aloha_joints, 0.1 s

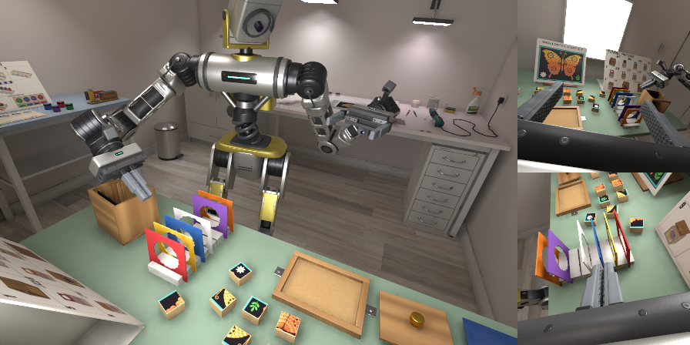R joints 41 35 -33 96 -97 73 -40, 506 -97 153, 21 74 -64, 96 -27 0, 4. L joints -31 16 75 139 -61 74 -42, 261 350 300, 86 -51 -7, -51 -86 3, 110. Torso joints 398. Base. Camera 943 281 501, -86 -21 -47, -26 97 5
[-0.545, 0.273, 1.311, 2.426, -1.067, 1.299, -0.728, 1.00, 0.708, 0.613, -0.578, 1.674, -1.693, 1.270, -0.699, 0.04, 0.398, 0.000, 0.000, 0.000]

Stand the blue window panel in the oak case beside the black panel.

[-0.545, 0.273, 1.311, 2.426, -1.066, 1.300, -0.728, 1.00, 0.762, 0.507, -0.648, 1.624, -1.748, 1.250, -0.674, 0.06, 0.398, 0.000, 0.000, 0.000]
